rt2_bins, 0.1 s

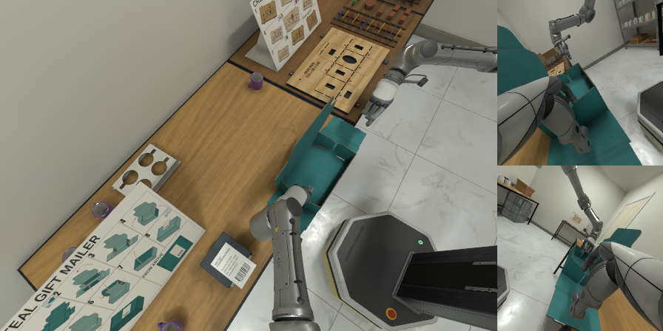R 477 -244 822, -2 44 -90, 6 90 44, 30, tips 14 19 123, 17 83 123, 7 47 80, -11 44 71. L 524 141 764, -14 -23 -96, 2 97 -24, 29, tips 15 -19 122, 16 -82 123, 7 -47 81, -10 -43 71. Base. Camera 528 392 1548, 27 -31 -91, -81 -58 -4

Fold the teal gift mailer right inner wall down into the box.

0 127 121 115 131 126 129 182 128 128 128 128 128 128 128 128 128 128 128 128 128 128 128 128 128 128 182 128 128 128 128 128 128 127 128 127 128 128 128 128 128 128
